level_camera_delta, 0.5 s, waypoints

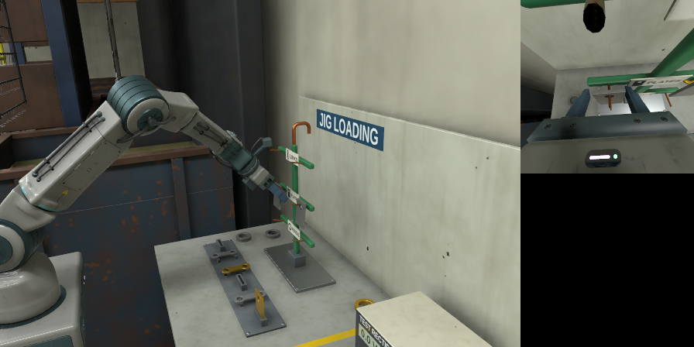R 35 431 1161, 63 75 22, 34 -1 -94, 65. Base. Camera 639, -1 30 95, 100 5 0

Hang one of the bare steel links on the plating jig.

R483492490500501500501 B500500499
